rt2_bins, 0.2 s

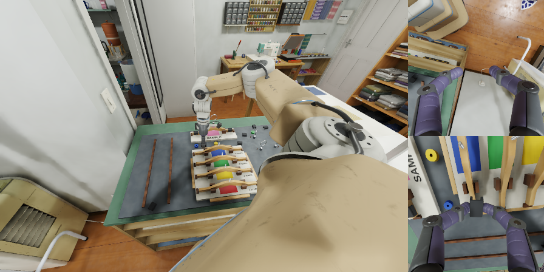R 408 -439 123, -1 0 -100, -64 77 1, 14, tips 0 -15 145, 0 15 146. L 375 249 228, 0 0 -100, 39 92 0, 41, tips 0 29 146, 0 -29 146. Base. Head -48 43. Camera 72 -63 651, 49 -55 -68, -75 -67 0

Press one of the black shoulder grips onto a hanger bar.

0 143 138 112 128 127 152 255 128 128 128 128 128 128 128 128 128 128 128 128 172 128 128 128 128 128 128 128 128 128 128 128
